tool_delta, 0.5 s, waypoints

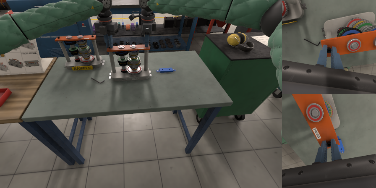R 33 362 744, -1 100 0, 6 0 100, 12. L -176 362 725, 0 100 0, 95 0 -31, 12. Base. Head -6 45. Camera 575, 0 72 69, 100 0 0

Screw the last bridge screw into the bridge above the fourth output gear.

R498500500499500627489 L498498500501499627488 B500500500
